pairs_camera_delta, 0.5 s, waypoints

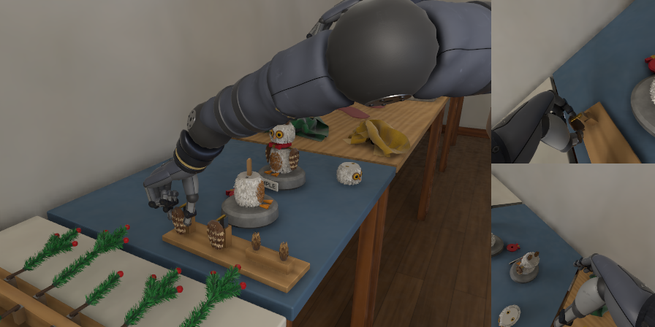R 220 -279 995, 1 94 35, -91 -13 40, 96, tips 15 -12 123, 21 106 124, 4 106 125, -13 107 122, -28 104 102. L -127 99 745, 1 94 35, 82 19 -54, 15, tips 15 -25 124, 16 -66 125, 6 -44 69, -10 -40 61, -21 -39 55. Base. Camera 410, -1 -94 -35

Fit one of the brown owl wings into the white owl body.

R: position x=+0 y=+0 z=+0 | L: position x=-1 y=-13 z=-5 grip=-15 thumb thumb_x=+1 thumb_y=-10 thumb_z=-3 index index_x=+1 index_y=+11 index_z=-3 middle middle_x=+0 middle_y=+0 middle_z=-5 ring ring_x=+0 ring_y=-1 ring_z=-3 little little_x=+0 little_y=-1 little_z=-3 | base forward=+0 left=+0 turn_left=+0.0
